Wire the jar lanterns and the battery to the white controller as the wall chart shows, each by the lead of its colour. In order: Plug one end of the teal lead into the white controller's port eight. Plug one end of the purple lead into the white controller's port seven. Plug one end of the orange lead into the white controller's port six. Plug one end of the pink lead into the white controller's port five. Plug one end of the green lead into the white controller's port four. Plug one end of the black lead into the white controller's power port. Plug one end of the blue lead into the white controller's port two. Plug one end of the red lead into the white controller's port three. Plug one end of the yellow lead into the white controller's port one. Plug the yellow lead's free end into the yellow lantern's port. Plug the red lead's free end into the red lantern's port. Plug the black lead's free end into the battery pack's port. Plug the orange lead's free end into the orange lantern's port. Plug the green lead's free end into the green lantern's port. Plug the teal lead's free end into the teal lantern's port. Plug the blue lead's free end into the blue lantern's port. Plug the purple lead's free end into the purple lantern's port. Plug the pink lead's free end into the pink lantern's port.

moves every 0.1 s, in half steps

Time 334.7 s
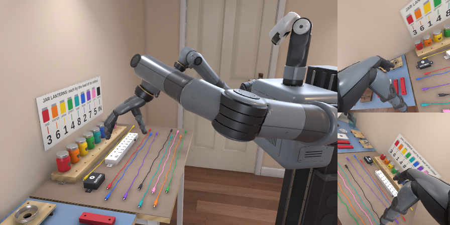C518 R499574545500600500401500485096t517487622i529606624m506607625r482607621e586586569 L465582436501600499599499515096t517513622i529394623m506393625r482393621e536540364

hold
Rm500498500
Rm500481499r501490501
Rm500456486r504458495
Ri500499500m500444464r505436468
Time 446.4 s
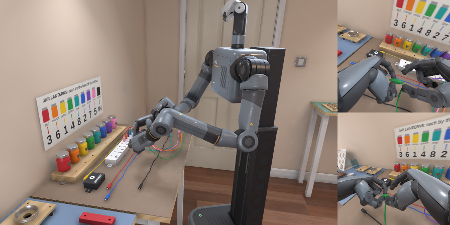C518 R467617505494571429400493502012t524527624i525567624m506544575r487540566e536602618 L467626497496571571591473531000t514465607i525445609m506455564r486457557e580606477

hold
hold
R507504495501510510500
R513508492501520520500 Lt506493497
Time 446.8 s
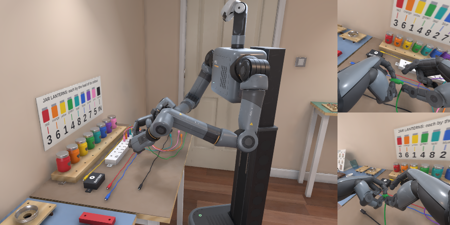C518 R467618505490570430401490504012t524527624i525567624m506544575r487540566e538603617 L467626497496571571591473531000t514465607i525445609m506455564r486457557e580606477

R518510490503522523500
R518508488503522521500
R514508490501518518500e519508478
R509508491500512514500e503502490
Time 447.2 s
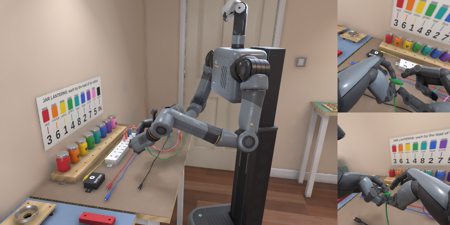C518 R470619503469568434405475519008t524531623i525567624m506544575r487540566e546607611 L468626497496571571591473531000t514465607i525444609m506455564r486457557e580606477

R505506497501508508500e497500493
hold
hold
Ri500498500
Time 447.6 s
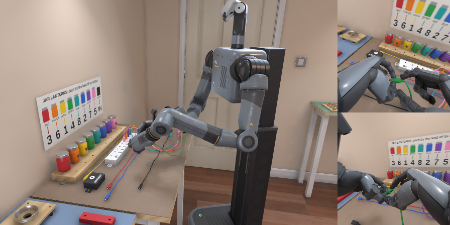C518 R470619503464567435407472522010t523529624i525567624m506544575r487540566e546607611 L467625497496571571591474531000t516465607i525444609m506455564r486457557e580607477

Ri500499500
hold
Rt501497500i500499500
Ri500498500
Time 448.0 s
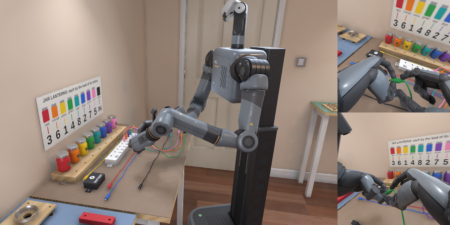C518 R470619503464567435407472522010t523528624i525567624m506544575r487540566e545607611 L467625497496571571591474531000t516465607i525444609m506455564r486457557e580607477

R496502497497492495500i500497500
R490502497489484490500i500498500
R488502498488482488500
R490500499489484490500i500501500 L500500502
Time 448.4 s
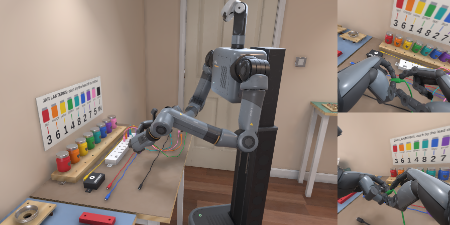C518 R469620503474565429404478515011t523527624i525565625m506544575r487540566e544606614 L467625497496571571591474531000t516465607i525444609m506455564r486457557e580606477

R494500499493488493500i500503501
Ri500504501
R498498498500500500500i500504500
Ri500500499
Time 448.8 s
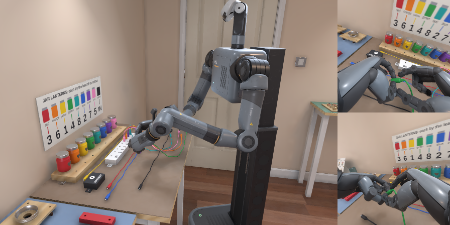C518 R468620503480564425402482510014t523526624i525569625m506544575r487540566e542605616 L467625497496571571591473531000t517465607i525444609m506455564r486457557e580606477

R500498498
Rt500504501i500497500
Rt501509499i500494499
Rt501510499
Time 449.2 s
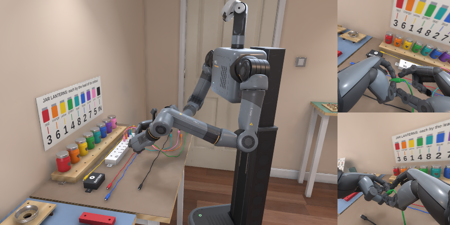C518 R469620503480564426402481510011t522528624i525566625m506544575r487540566e542605616 L467625497496571571591473531000t517465607i525444609m506455564r486457557e580606477

Rt502512497i499494498
Rt503511497i500494498
Rt503510497
Rt503509498
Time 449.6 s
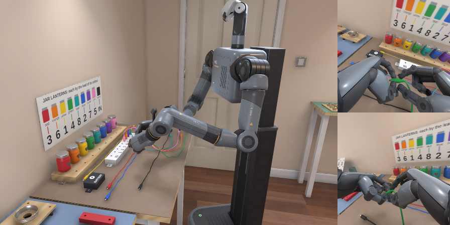C518 R468620503480564426402481511000t522539622i525564624m506544575r487540566e542605616 L467625497496571571591473531000t517465607i525444609m506455564r486457557e580606477

Rt503507499
Rt502507499
Rt504508498
Rt505510496
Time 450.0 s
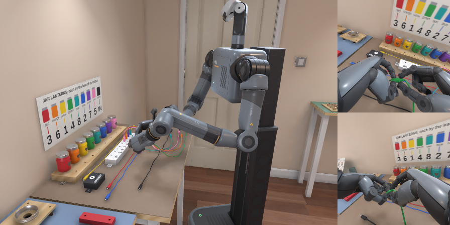C518 R469620503480564426402481511000t523542622i525565624m506544575r487540566e542605616 L467625497496571571591474531000t517465607i525444609m506455564r486457557e580606477

Rt506512495
Rt505513494
Rt502498500i500497499
Rt502493501i500498499
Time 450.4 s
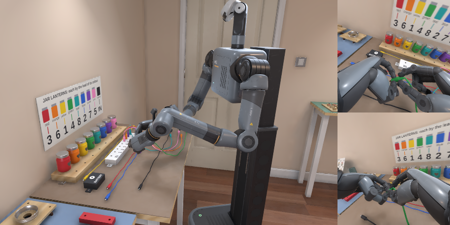C518 R469620503480564426402481511000t527545621i525567624m506544575r487540566e542605615 L467625497496571571591473531000t518465607i525444609m506455564r486457557e580606477

Rt501492501
Rt499491502
Rt497491502i500499500
Rt497490502i500501500
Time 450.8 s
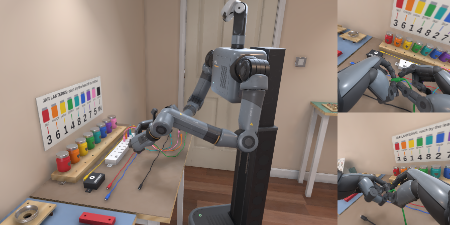C518 R468620502480564426402481511000t527538622i525565623m506544575r487540566e542605615 L468626497496571571591474531000t517465607i525444609m506455564r486457557e580607477

Rt498490502i500502501
Rt498490502
Rt498489502i500500501
hold
